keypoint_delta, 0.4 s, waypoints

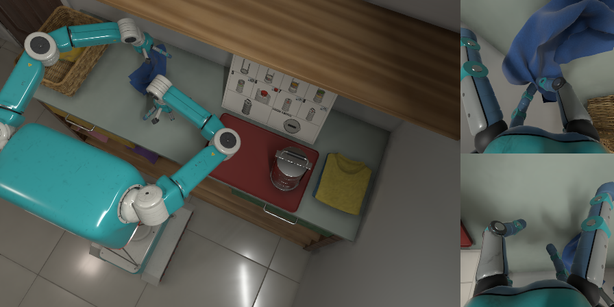R -254 1227 635, -5 99 13, -43 -14 89, 50, tips 0 -32 123, 95 0 109, 0 32 123, -95 0 109. L -341 1210 911, 15 93 33, -40 36 -84, 0, tips 0 6 122, 96 0 108, 0 -8 122, -96 0 109. Base. Camera 1330, 0 94 34, 100 0 0

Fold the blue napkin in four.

R500500500502501496498499504t500500500i501500498m500500500r499500498 L491466489497503491494508484t500496498i500500500m500506497r500500500 B500500500
